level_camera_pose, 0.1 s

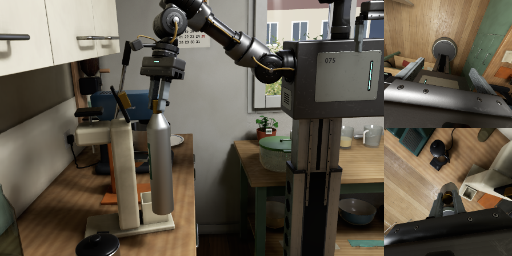R -95 161 819, -19 95 -25, -79 0 62, 22. L 522 42 940, 0 100 0, -100 0 -1, 110. Camera 568, -1 26 96, 100 4 0
R476540455481595475421500562022 L631510485500600500400500499110

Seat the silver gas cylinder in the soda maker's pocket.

R477539468479595477426500567000
